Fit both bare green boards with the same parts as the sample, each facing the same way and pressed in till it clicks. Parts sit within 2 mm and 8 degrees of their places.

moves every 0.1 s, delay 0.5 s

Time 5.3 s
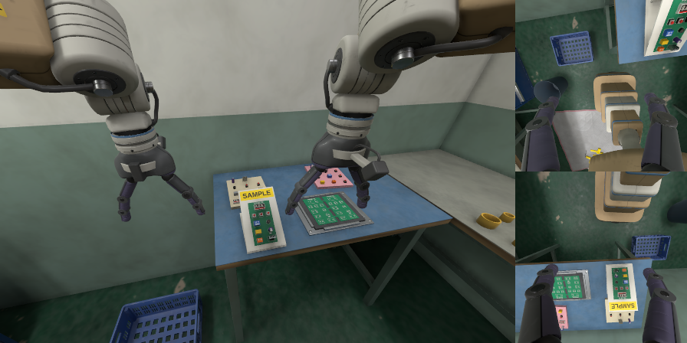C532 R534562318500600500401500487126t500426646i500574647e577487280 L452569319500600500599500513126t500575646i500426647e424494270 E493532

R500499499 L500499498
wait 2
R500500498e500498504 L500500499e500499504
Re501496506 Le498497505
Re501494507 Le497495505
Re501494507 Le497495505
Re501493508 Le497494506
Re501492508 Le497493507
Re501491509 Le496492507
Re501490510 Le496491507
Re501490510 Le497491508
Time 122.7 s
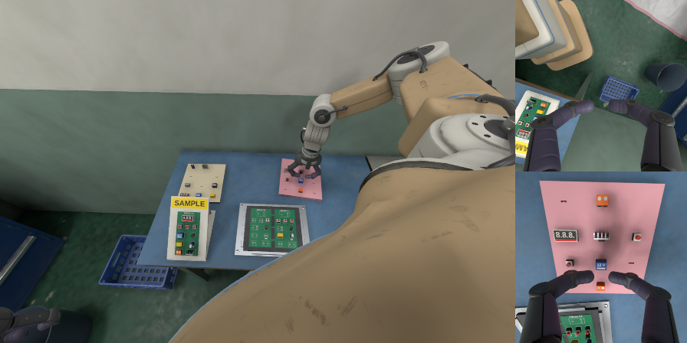C553 R546654359500600500599500486019t500482630i500518631e582545344 L397616242500600499408500462019t500518630i500483630e376522199 E460553

hold
Ri500503500
hold
hold
hold
R500504498
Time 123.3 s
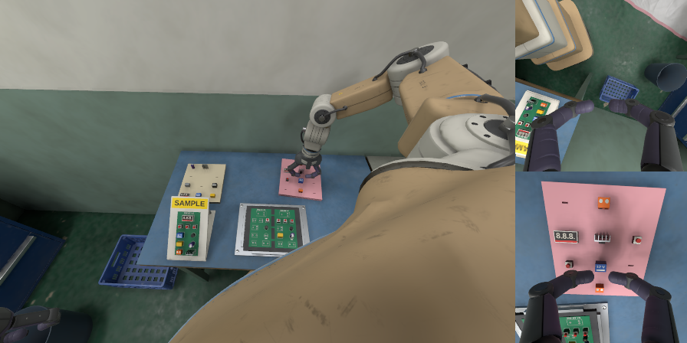C553 R546654359500600500599500486022t500481630i500519631e582545344 L397616242500600499408500462019t500518630i500483630e376522199 E460553

R500510497
R500513497
R499512498
R500508499
R500504499e500505499
hold
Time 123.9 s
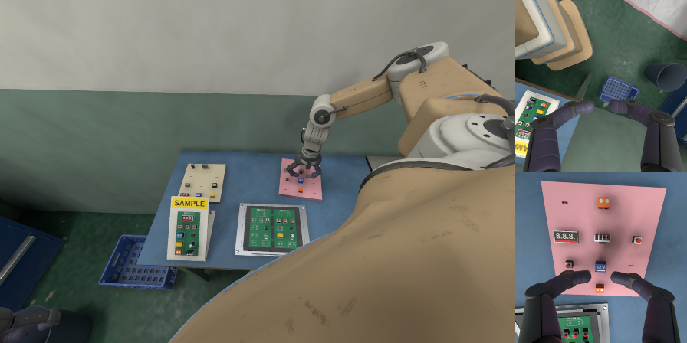C553 R546655359500600500599500486026t500478630i500521631e581546344 L397616242500600499408500462019t500518630i500483630e376522199 E460553

hold
hold
Rt500507500i500495500
hold
Ri500495500
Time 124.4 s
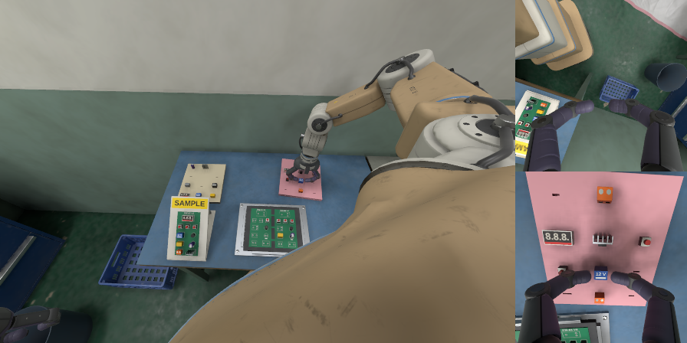C553 R546660359500600500599500486026t500478630i500521631e580549344 L397616242500600499408500462019t500518630i500483630e376522199 E460553

Rt500503500i500495500
Rt500501498i500494497
Rt500507494i500484490
Rt500514490i500476483
Rt500515490i500476484
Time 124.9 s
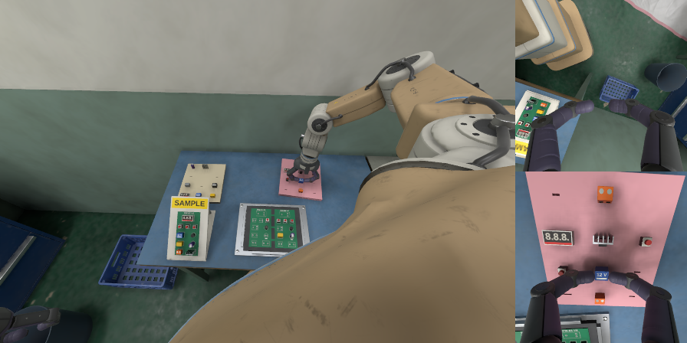C553 R546660359500600500599500486016t500484630i500517631e580549344 L397616242500600499408500462019t500518630i500483630e376522199 E460553

Rt500516490i500475483
hold
hold
R500488499t500516490
R500478498
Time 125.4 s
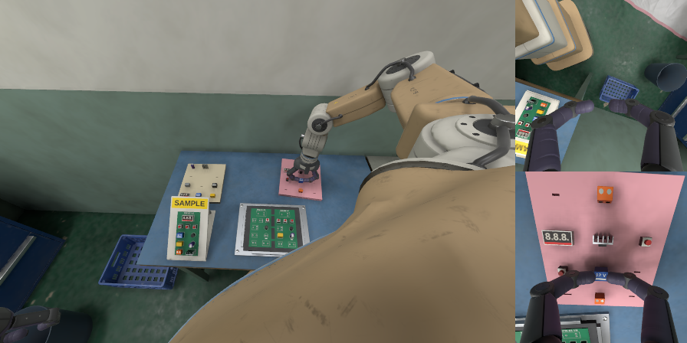C553 R546660359500600500599500486013t500485629i500515630e580549344 L397616242500600499408500462019t500518630i500483630e376522199 E460553

R499475495
R495479489
R488487477499499500500
R481495464499498500500
R475498451500497500500
R471498444500496500500
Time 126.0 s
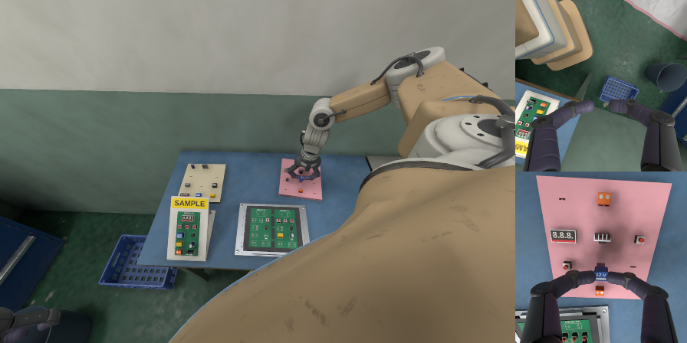C553 R546654358500600501599500486013t500485629i500515630e583546343 L397616242500600499408500462019t500518630i500483630e376522199 E460553

R471499440500496500500
R471499441500496500500e452513511
R473499445499496500500
R476500450499497500500
R483507464
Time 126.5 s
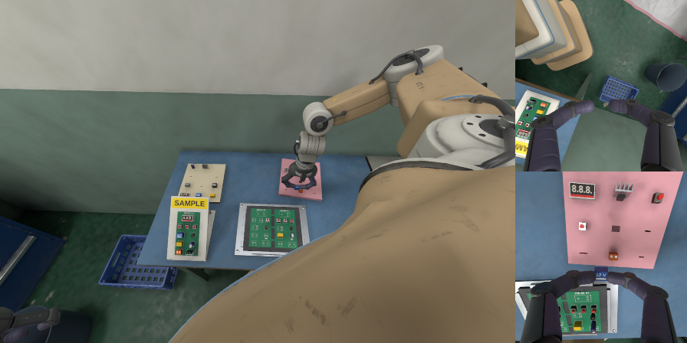C553 R535651338500600500599500490013t500485629i500515630e577548346 L397616242500600499408500462019t500518630i500483630e376522199 E460553

R489513477500499500500
R495514489
R500512497
hold
R501501500
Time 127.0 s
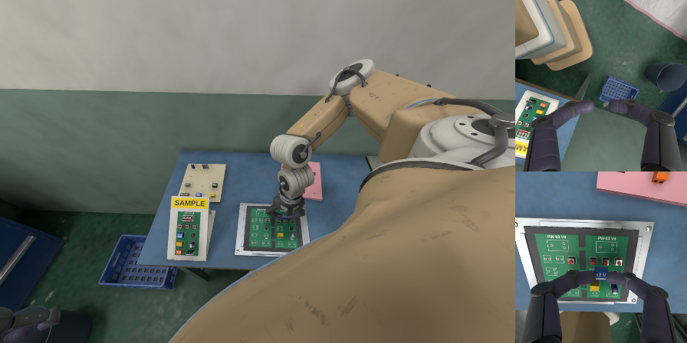C553 R522652312500600500600500496013t500485629i500515630e552557348 L397616242500600499408500462019t500518630i500483630e377522199 E460553

hold
hold
hold
hold
hold
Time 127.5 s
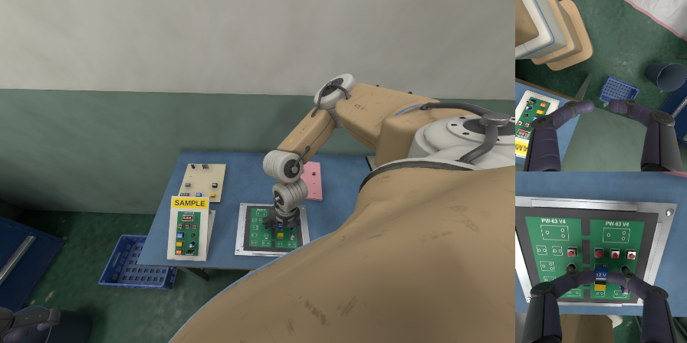C553 R521657309500600500600500496013t500485629i500515630e549561346 L397616242500600500408500462019t500518630i500483630e376522199 E460553

R501501498
R500502498
R500503498
R501502499
R501502499
R501503499
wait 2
